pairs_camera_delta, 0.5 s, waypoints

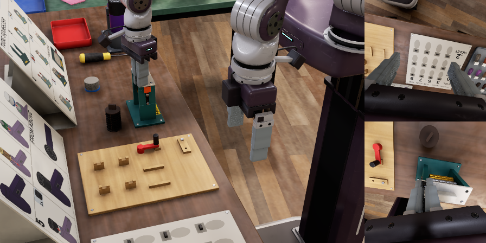R -108 -108 1278, 0 82 57, -59 -46 66, 8. L 114 25 867, 0 82 58, 29 55 -78, 94. Base. Camera 767, 0 -82 -57

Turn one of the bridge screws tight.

R: position x=-1 y=+0 z=+0 rotation rx=+0.0 ry=+0.3 rz=+0.3 grip=+15 | L: position x=+0 y=+0 z=+0 rotation rx=-0.3 ry=+0.0 rz=+0.0 | base forward=+0 left=+0 turn_left=+0.0
